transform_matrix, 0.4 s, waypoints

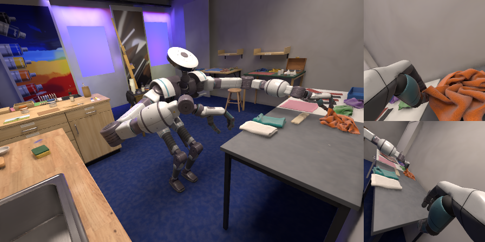R 688 -199 986, 26 29 -92, 59 71 39, 40, tips 21 28 153, 30 88 154, 6 88 154. L 978 707 895, 46 32 -83, -68 -48 -56, 0, tips 19 -44 154, 25 -64 155, 5 -61 155. Base. Camera 1176 -867 1407, -72 57 -41, 65 76 -8
right matrix: -0.765 0.592 0.256 0.688 0.645 0.706 0.293 -0.199 -0.007 0.389 -0.921 0.986; gripper: 0.040; thumb: 0.021 0.028 0.153; index: 0.030 0.088 0.154; middle: 0.006 0.088 0.154
left matrix: 0.571 -0.678 0.464 0.978 -0.821 -0.476 0.315 0.707 0.007 -0.561 -0.828 0.895; gripper: 0.000; thumb: 0.019 -0.044 0.154; index: 0.025 -0.064 0.155; middle: 0.005 -0.061 0.155
base: 0.000 0.000 0.000

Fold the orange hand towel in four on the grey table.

right thumb: 0.022 0.028 0.153
left matrix: 0.526 -0.727 0.441 0.983 -0.849 -0.419 0.321 0.695 -0.049 -0.543 -0.838 0.936; thumb: 0.025 -0.076 0.141; index: 0.029 -0.044 0.146; middle: 0.007 -0.051 0.149
